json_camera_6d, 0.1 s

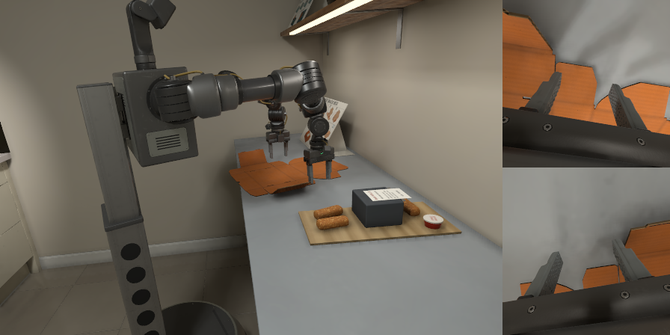R 269 42 1232, 9 95 29, -92 19 -34, 70. L 138 -64 1585, 7 94 34, 96 -16 25, 66. Base. Camera 490, -8 -95 -31
{"right": {"position": [0.269, 0.042, 1.232], "rotation": [0.376, 0.233, -0.897, -0.922, 0.189, -0.338], "gripper": 0.070}, "left": {"position": [0.138, -0.064, 1.585], "rotation": [-0.287, -0.313, 0.905, 0.956, -0.160, 0.247], "gripper": 0.066}, "base": [0.000, 0.000, 0.000]}

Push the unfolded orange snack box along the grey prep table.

{"right": {"position": [0.253, 0.048, 1.253], "rotation": [0.352, 0.238, -0.905, -0.932, 0.182, -0.315], "gripper": 0.034}, "left": {"position": [0.121, -0.058, 1.601], "rotation": [-0.325, -0.307, 0.895, 0.943, -0.171, 0.284], "gripper": 0.033}, "base": [0.000, 0.000, 0.000]}
